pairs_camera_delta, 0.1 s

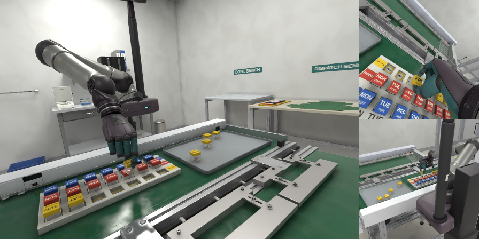R -139 116 504, 8 97 21, 59 13 -80, 14, tips 15 27 124, 15 67 125, 7 45 63, -10 42 56, -22 42 51. Base. Camera 286, -8 -98 -21

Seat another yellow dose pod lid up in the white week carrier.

position x=-49 y=+13 z=-44 rotation rx=-0.3 ry=+0.3 rz=-0.1 grip=-14 thumb thumb_x=+1 thumb_y=+15 thumb_z=-4 index index_x=+2 index_y=-13 index_z=-4 middle middle_x=+0 middle_y=+0 middle_z=+0 ring ring_x=+0 ring_y=+0 ring_z=+0 little little_x=+1 little_y=-1 little_z=+1 | base forward=+0 left=+0 turn_left=+0.0
